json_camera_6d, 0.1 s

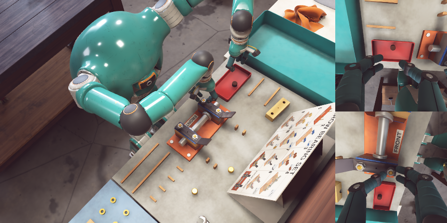R 138 -51 1285, 11 48 87, -87 -37 31, 20, tips 0 -19 145, 12 18 146, -12 18 147. L 270 -185 1307, 10 49 87, -65 69 -31, 34, tips 0 26 145, 12 -25 146, -12 -25 147. Base. Camera 1209, -11 -49 -86
{"right": {"position": [0.138, -0.051, 1.285], "rotation": [-0.474, 0.795, -0.379, -0.874, -0.373, 0.311], "gripper": 0.020, "thumb": [0.000, -0.019, 0.145], "index": [0.012, 0.018, 0.146], "middle": [-0.012, 0.018, 0.147]}, "left": {"position": [0.270, -0.185, 1.307], "rotation": [0.749, 0.535, -0.390, -0.654, 0.690, -0.310], "gripper": 0.034, "thumb": [0.000, 0.026, 0.145], "index": [0.012, -0.025, 0.146], "middle": [-0.012, -0.025, 0.147]}, "base": [0.000, 0.000, 0.000]}

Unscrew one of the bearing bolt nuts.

{"right": {"position": [0.138, -0.051, 1.285], "rotation": [-0.844, 0.508, -0.171, -0.524, -0.717, 0.460], "gripper": 0.020, "thumb": [0.000, -0.019, 0.145], "index": [0.012, 0.018, 0.146], "middle": [-0.012, 0.018, 0.146]}, "left": {"position": [0.270, -0.185, 1.307], "rotation": [0.749, 0.535, -0.390, -0.654, 0.690, -0.309], "gripper": 0.034, "thumb": [0.000, 0.026, 0.145], "index": [0.012, -0.025, 0.146], "middle": [-0.012, -0.026, 0.146]}, "base": [0.000, 0.000, 0.000]}
